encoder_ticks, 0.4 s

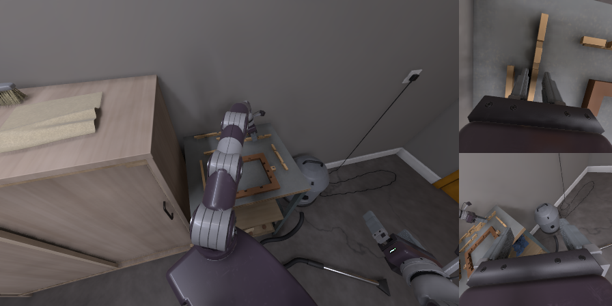R joints 13 -13 33 137 -53 -47 -143, 422 -134 1016, 79 43 -45, 35 -90 -24, 94. L joints 36 72 -4 50 -158 -55 -78, 585 484 823, 29 -17 -94, -50 -86 0, 30. Torso joints 635. Base. Head 47 49. Camera -5 58 1508, 44 48 -76, 73 -68 0
2192,1899,2422,3603,1441,1509,418,94,2457,2873,1998,2621,253,1421,1161,30,635,0,0,2048,2583,2608

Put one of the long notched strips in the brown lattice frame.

2191,1900,2422,3603,1441,1509,418,94,2457,2878,1998,2617,253,1421,1161,0,635,0,0,2048,2583,2608
